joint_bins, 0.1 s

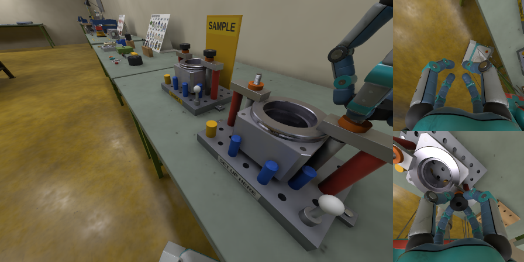R joints 82 42 -66 127 91 -94 -125, 317 -102 969, 0 0 -100, -70 -71 0, 27, tips 0 -20 122, 21 0 122, 0 21 122, -20 0 122. L joints 68 111 -46 120 -64 98 4, 313 444 1110, 1 0 -100, 88 -47 0, 24, tips 0 19 123, 19 0 123, 0 -19 123, -19 0 124. Torso joints 433. Base. Camera 157 26 1033, 71 23 -66, 31 -95 0

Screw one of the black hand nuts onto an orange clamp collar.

131 128 125 127 130 130 172 25 128 128 128 128 128 128 128 128 128 128 128 128 128 128 128 128 128 128 128 50 128 128 128 128 128 128 128 128 128 128 128 128 128 128 128 128
